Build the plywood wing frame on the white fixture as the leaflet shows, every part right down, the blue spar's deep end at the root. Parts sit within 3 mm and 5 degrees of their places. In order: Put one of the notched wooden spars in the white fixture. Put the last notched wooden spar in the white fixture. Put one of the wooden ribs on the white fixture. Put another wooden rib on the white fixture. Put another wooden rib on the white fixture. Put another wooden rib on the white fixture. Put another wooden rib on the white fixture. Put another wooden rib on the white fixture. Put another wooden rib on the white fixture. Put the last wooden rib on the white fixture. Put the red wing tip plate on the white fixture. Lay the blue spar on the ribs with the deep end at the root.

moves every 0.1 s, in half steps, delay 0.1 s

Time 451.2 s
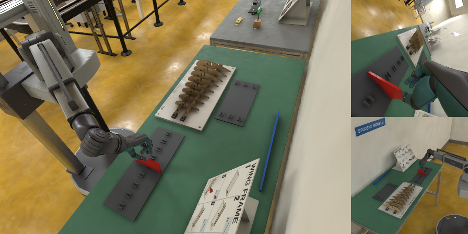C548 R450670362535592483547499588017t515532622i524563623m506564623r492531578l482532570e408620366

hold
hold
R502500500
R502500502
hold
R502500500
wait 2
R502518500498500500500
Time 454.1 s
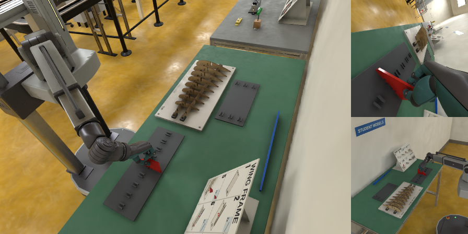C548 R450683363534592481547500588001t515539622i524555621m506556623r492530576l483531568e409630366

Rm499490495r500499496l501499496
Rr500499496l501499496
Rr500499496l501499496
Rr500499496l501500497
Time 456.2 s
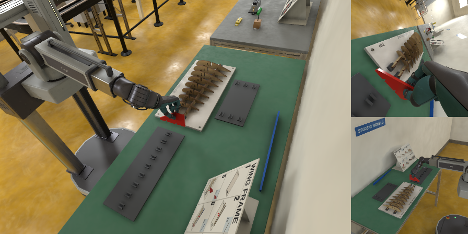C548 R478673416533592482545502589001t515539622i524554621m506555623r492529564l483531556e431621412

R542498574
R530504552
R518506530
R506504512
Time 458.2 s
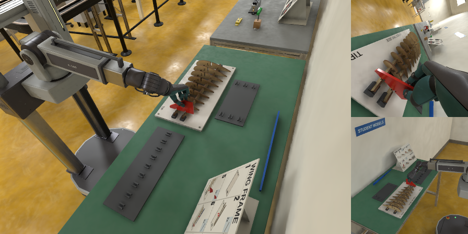C548 R487675433535592481549499587001t515538622i524554621m506555623r492529564l483531556e437624427

R500514498
R500514498
R500514498
R500514498
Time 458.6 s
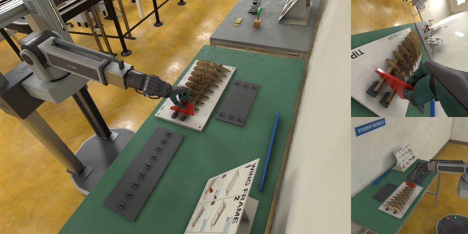C548 R487678433535592481549500587001t515538622i524554621m506555623r492529564l483531556e437626427

R500512498
R500508498
hold
hold
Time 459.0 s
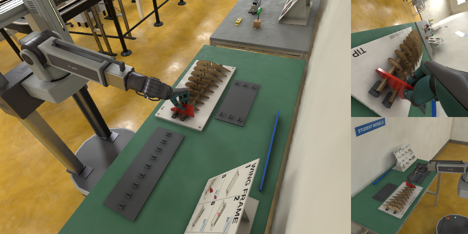C548 R487681433535592481549499587001t515538622i524554621m506555623r492529564l483531556e437628427

Rt501508497i499497499m500496498
R502500498t501500500i501500500m500501500r500500499
Rt500499500i500501500r500500499
Rr499500500
Rt500499500i499501501m500501500r499500500
Rr500501500
Rt500495499i500505501m500505500r500500501l500500501
R500498498t500492500i500510502m500508500r500500505l500499505
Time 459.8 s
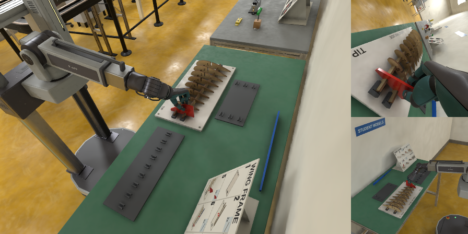C548 R488681433535592481549500587006t515536622i524556622m506557623r492529565l483531557e437628427

R500486500t500491500i500511501m500510500r500499506l500499507
R500472500t500495500r499502509l500500506
R500456498i500503500r499502507l500502508
R500444498l500502507
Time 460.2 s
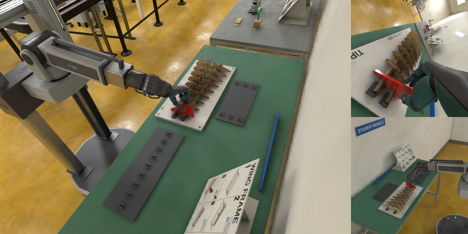C548 R487676433535592481549500587025t515528622i524567623m506567623r492530573l482531563e437626427

R500446498r500501503l500501503
R502456498r500501502l500501502
R502476498l500501502
Rr500500501
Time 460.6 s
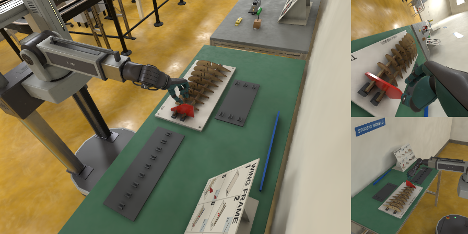C548 R487667433535592481549500587025t515527622i524567623m506568623r491531577l482532568e436617427

hold
Rl500500501
hold
Rl500500501 B506496500
B515488500
Rl500500501 B526479500
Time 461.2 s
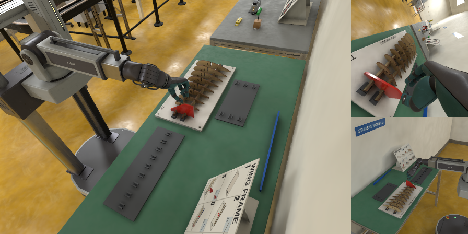C548 R488665432535592480549500587025t515527622i524567623m506568623r491531578l482533570e437616426

B535472500
B542467500
B546464500
B549462500
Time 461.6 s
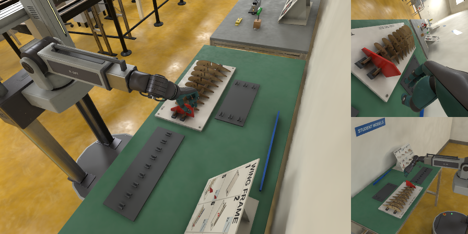C548 R498666414535592481549500587025t515527622i524567623m506568623r491531578l482532570e445616410

B548462500
B543466500
B537471500
B527478500
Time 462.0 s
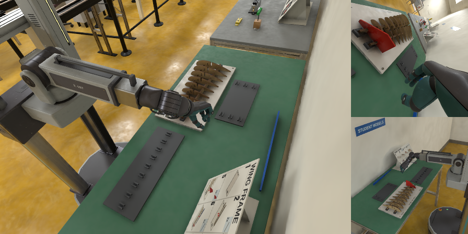C548 R510666391535592481549499587025t515527622i524567623m506568623r491531578l482532570e457616387

B518485501
hold
hold
hold
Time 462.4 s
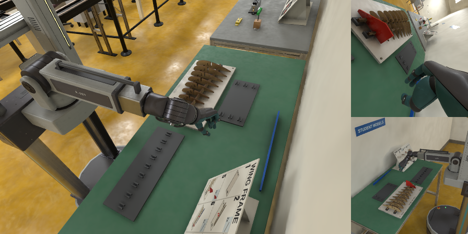C548 R513666384535592481549499587025t515527622i524567623m506568623r491531578l482532570e462616378

hold
hold
R518500496502502500500t500502500i500497500m500498500
R532498496504504502500t500501500i500498500m500499500
